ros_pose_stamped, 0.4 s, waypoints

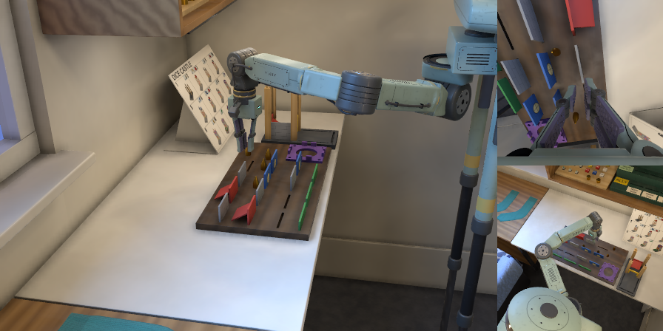R 765 92 118, 0 -1 -100, 98 -21 0, 14. Base. Camera 410 1566 770, 21 -88 -43, -98 -22 -3
pose: {position: {x: 0.7649, y: 0.0922, z: 0.1179}, orientation: {x: 0.779, y: 0.627, z: -0.002, w: 0.002}}
gripper: {position: 0.0140}
base: {forward: 0.0000, left: 0.0000, turn_left: 0.000}

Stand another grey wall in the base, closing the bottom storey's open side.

pose: {position: {x: 0.7714, y: 0.1337, z: 0.0900}, orientation: {x: 0.713, y: 0.701, z: 0.000, w: 0.000}}
